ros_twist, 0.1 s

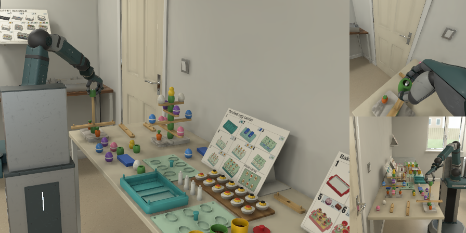R 485 -372 267, 41 12 -91, 28 -96 0, 29, tips 15 24 124, 21 68 125, 4 68 125. Base. Camera -1670 150 745, 87 -42 -27, -43 -90 3

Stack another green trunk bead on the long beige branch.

twist: {linear: {x: 0.002, y: -0.005, z: -0.197}, angular: {x: 0.00, y: 0.00, z: 0.00}}
gripper: {position: 0.014}
thumb: {thumb_x: 0.000, thumb_y: 0.000, thumb_z: 0.000}
index: {index_x: 0.000, index_y: 0.000, index_z: 0.000}
middle: {middle_x: 0.000, middle_y: 0.000, middle_z: 0.000}
cmd_vel: {linear: {x: 0.000, y: 0.000}, angular: {z: 0.00}}
